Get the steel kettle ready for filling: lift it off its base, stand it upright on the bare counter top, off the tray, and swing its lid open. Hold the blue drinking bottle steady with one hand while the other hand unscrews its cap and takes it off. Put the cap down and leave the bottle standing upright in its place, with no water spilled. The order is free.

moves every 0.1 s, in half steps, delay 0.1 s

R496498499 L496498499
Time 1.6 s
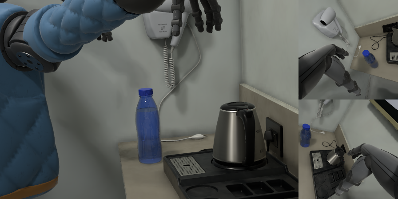C512 R528523532500600500562500579096t517487622i529606624m506607625r482607621e502499439 L461529610500600500438500421096t517513622i529394623m506393625r482393621e383487639

R496504499 L496504501e508522506
R498518500e505522505 L498518500e520562516
R498534502e505538505 L498536500e529590518
R498544502e503544503 L498546502e531600518
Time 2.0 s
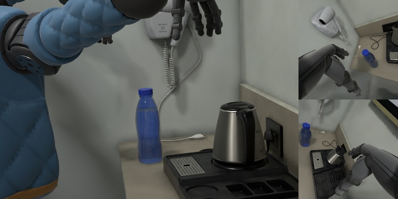C512 R528528532500600500562500579096t517487622i529606624m506607625r482607621e502504439 L461533610500600500438500421096t517513622i529394623m506393625r482393621e387498642

R498544498e498540500 L498546500e530596514
R495536497e496536501 L495538497e528584508
R493524495e499536504 L495524497e528576506
Re501524504 L495508497e525554501
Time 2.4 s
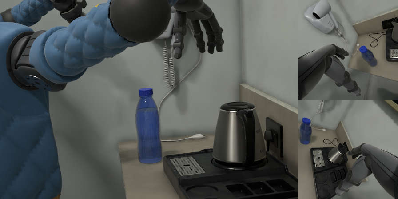C512 R528536532500600500562500579096t517487622i529606624m506607625r482607621e501512439 L461542610500600500438500421096t517513622i529394623m506393625r482393621e393518644

Le510522500
hold
hold
hold
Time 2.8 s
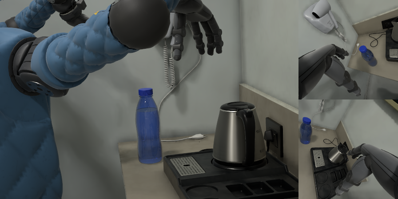C512 R528536532500600500562500579096t517487622i529606624m506607625r482607621e501513439 L461542609500600500438500421096t517513622i529394623m506393625r482393621e395520644

Rt500502501i500498501m500498500r500498500 L508520508495496487500t500498501i500502501m500502500r500502500e484504510
Rt500507502i499493501m500492500r501492500 L520542514492490473500t500496501i500504501m500505500r500505500e478534519
Rt500511501i499489501m500488500r501488500 L523558519490484465500m500505500
Rt500511501i499488500m500488500r501489500 L525568519488480458500t500496501i500504501m500505500r500504500
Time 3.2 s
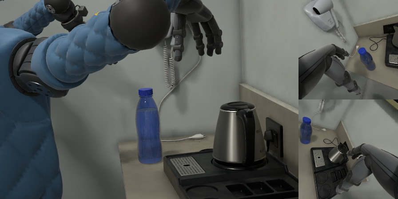C512 R528536532500600500562500579089t517494624i528598625m506600625r483599621e501513439 L465551612517598496445506417095t517509623i529398625m506397625r482397621e391528647

Rt500512500i499489500m500488500r501489500 L522574518488476456500t500494502i500503501m500501500
Rt500511500i499489500m500488500r501488500 L520574518486472456500t500498501i500502500m500502500r500502500
Rt500504500i500497500m500499500r501493500 L518574516486472456500m500501500
Rt500516500i499491500m500496500r500495500 L516574515486474456500
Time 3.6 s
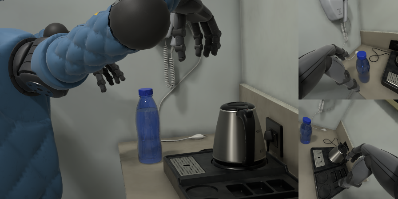C512 R528536532500600500562500579063t517507624i527586625m506587625r484585621e501513439 L472567616550586493466512407089t517506624i528401625m506400625r483400621e385547650

Rt500503500i500498500m500497500 L511572514486474456500e474584492
Rt500509500i500494500r500499500 L509570512486472456500e475580487
Rt500496500i500502500 L507570513486472456500e475584479
L505570511486474456500
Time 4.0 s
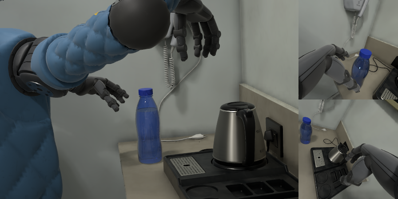C512 R528536532500600500562500579052t517514624i527581625m506584625r484584621e501513439 L476583619576565497489508401090t517506624i528400625m506400625r483400621e379566647

Ri500502500 L500566510488476458500e468598460
L498558509491478461500e466600450
L497542507493484471500e473576455
L497526503496490480500e483546469
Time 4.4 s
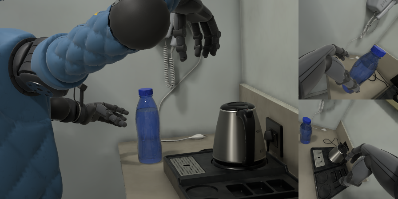C512 R528536532500600500562500579057t517510624i527583625m506584625r484584621e501513439 L477596621591541506506501400090t517506624i528400625m506400625r483400621e373585637

Le492522483
L498500500
hold
hold
hold
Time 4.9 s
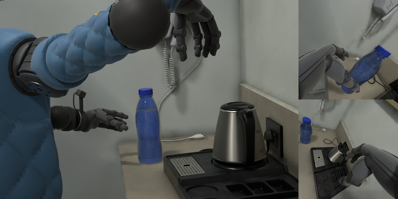C512 R528536532500600500562500579057t517510624i527583625m506584625r484584621e501513439 L477597622592538508508500400090t517506624i528400625m506400625r483400621e371588635

hold
R495496497 L496496499
R493494497 L494494499
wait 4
R498500500
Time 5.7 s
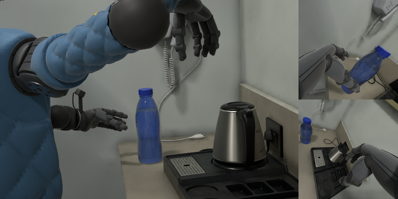C512 R527536532500600500562500579057t517510624i527583625m506584625r484584621e501513439 L476597622592538508508500400090t517506624i528400625m506400625r483400621e371588635

R501502504503502503500e512510506
R504504507503504505500e518518508
R508508508506506507500e521524512
R509512514507508511500e526528515
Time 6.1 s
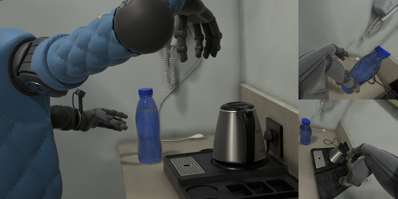C512 R529538533496600503564501577057t517510624i527583625m506584625r484584621e504516440 L476597622592538508508500400090t517506624i528400625m506400625r483400621e371588635

R510514518507508513500e532532522
R512518524505508515500e539540528
R513522530506510517500e542546533
R513526538506510517500e544548539
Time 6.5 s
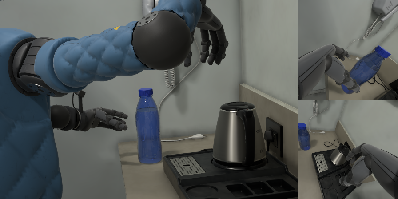C512 R532543540482598509569506572057t517510624i527583625m506584625r484584621e511524446 L476597622592538508508500400090t517506624i528400625m506400625r483400621e371588635

R510528545506510517500e545546545
R506532554504510520500
R501532561502510520500
R497534568498510519500e546544576
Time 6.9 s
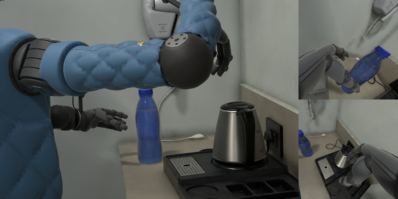C512 R533551553468594513573516567057t517510624i527583625m506584625r484584621e521535458 L476597622592538508508500400090t517506624i528400625m506400625r483400621e371588635

R490532576496510517500e542536585
R482530584495508513500e537530592
R475530588492508512500e532524595
R469528589492508508500e525518603
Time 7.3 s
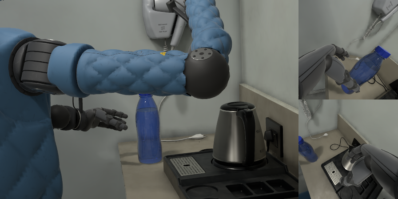C512 R530557570459591511575526561057t517510624i527583625m506584625r484584621e529541478 L476597622592538508508500400090t517506624i528400625m506400625r483400621e371588635

R463524590489508505500e518514609
R457520590488508501500e512502608
R452516587489508496500e504494608
R449510583488508492500e496488610
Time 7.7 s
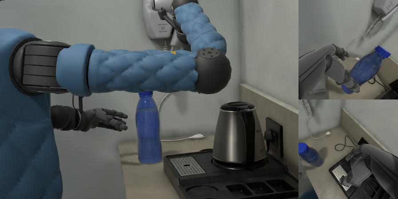C512 R520563592459591504578533553057t517510624i527583625m506584625r484584621e532542501 L476597622592538508508500400090t517506624i528400625m506400625r483400621e371588635

R448508579489508488500e489482605
R449504573491508486500e483478598
R447500567492508483500e477476591
R450498560494508481500e472474586
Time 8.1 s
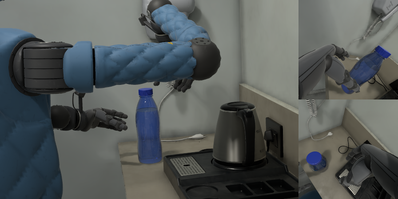C512 R510565608470595499585527545057t517510624i527583625m506584625r484584621e528537523 L476596622592538508508500400090t517506624i528400625m506400625r483400621e371588635

R453496554495508479500e469472579
R455494547497508478500e467472571
R460492542500508480500e465474565
R465490535500506480500e467476555
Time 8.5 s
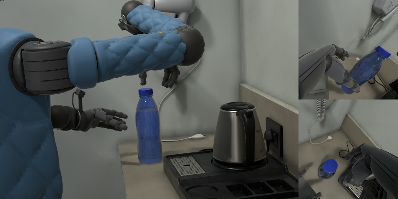C512 R501564619486599498591514539057t517510624i527583625m506584625r484584621e521531539 L476597622592538508508500400090t517506624i528400625m506400625r483400621e371588635

R470490529500506482500e469476544
R472490523502506483500e471480537
R477490517503504487500e476484530
R483492514502502489500
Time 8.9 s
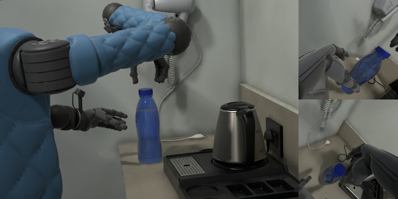C512 R497562623496600499593504536057t517510624i527583625m506584625r484584621e515526548 L476597622592538508508500400090t517506624i528400625m506400625r483400621e371588635

R490494508502502491500
R494496501
R496496499
hold
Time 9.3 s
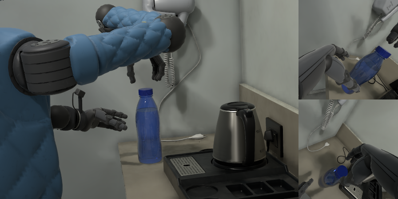C512 R495562625500600500594500535057t517510624i527583625m506584625r484584621e513525550 L476597622592538508508500400090t517506624i528400625m506400625r483400621e371588635

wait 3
R500498498
R502498498
hold
hold
L502498500t500501500i500501500m500501500
